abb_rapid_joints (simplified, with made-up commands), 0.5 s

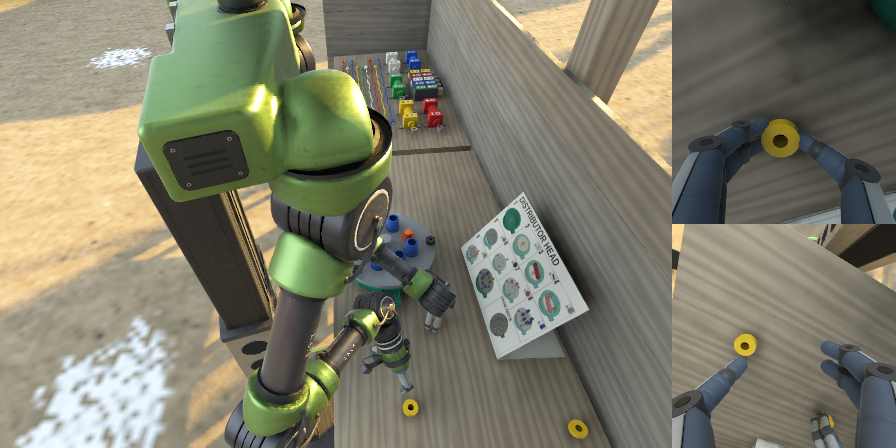R joints -40 -41 120 -36 -95 -64, 188 -217 935, 1 1 -100, -28 96 0, 80, tips 0 -49 145, 12 48 146, -12 48 146. L joints -52 12 60 -40 -81 -72, 393 -70 845, 0 0 -100, 69 72 0, 29, tips 0 22 144, 12 -24 146, -12 -25 147. Torso joints 827. Base. Camera 16 -561 1888, 13 68 -72, 96 -26 -7
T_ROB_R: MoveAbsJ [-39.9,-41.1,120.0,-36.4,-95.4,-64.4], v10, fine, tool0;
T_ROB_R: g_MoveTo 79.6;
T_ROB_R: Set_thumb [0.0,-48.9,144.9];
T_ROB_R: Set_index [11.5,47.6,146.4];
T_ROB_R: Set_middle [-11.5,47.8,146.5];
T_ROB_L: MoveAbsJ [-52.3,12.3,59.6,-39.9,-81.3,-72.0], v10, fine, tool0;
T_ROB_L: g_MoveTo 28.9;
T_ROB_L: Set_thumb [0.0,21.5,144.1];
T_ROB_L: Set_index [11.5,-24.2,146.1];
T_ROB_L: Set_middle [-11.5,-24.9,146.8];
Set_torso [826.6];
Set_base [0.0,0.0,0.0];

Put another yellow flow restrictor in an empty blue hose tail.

T_ROB_R: MoveAbsJ [-40.0,-41.1,120.0,-36.4,-95.4,-64.3], v10, fine, tool0;
T_ROB_R: g_MoveTo 79.9;
T_ROB_R: Set_thumb [0.0,-48.9,144.7];
T_ROB_R: Set_index [11.5,47.6,146.1];
T_ROB_R: Set_middle [-11.5,48.2,146.5];
T_ROB_L: MoveAbsJ [-52.0,9.5,69.1,-39.3,-87.0,-75.8], v80, fine, tool0;
T_ROB_L: g_MoveTo 13.9;
T_ROB_L: Set_thumb [0.0,-15.8,122.6];
T_ROB_L: Set_index [11.5,7.9,132.2];
T_ROB_L: Set_middle [-11.5,8.2,131.8];
Set_base [0.1,0.0,0.0];
